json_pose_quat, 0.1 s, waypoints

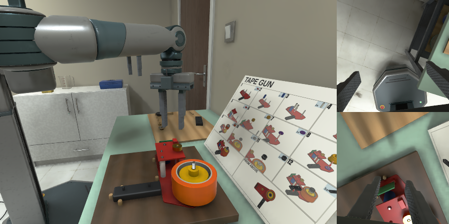R 386 -675 124, 0 -1 -100, 48 -88 1, 48. L 589 -12 240, 0 0 -100, 0 -100 0, 128. Base. Camera 57 -1098 334, 57 77 -30, 80 -60 -3
{"right": {"position": [0.386, -0.675, 0.124], "rotation": [0.004, 0.969, 0.246, -0.003], "gripper": 0.048}, "left": {"position": [0.589, -0.012, 0.240], "rotation": [0.001, -1.000, 0.000, 0.001], "gripper": 0.128}, "base": [0.000, 0.000, 0.000]}

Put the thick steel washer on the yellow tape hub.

{"right": {"position": [0.432, -0.564, 0.108], "rotation": [-0.001, 0.972, 0.235, -0.001]}, "left": {"position": [0.590, -0.012, 0.239], "rotation": [0.001, -1.000, 0.000, 0.000]}}
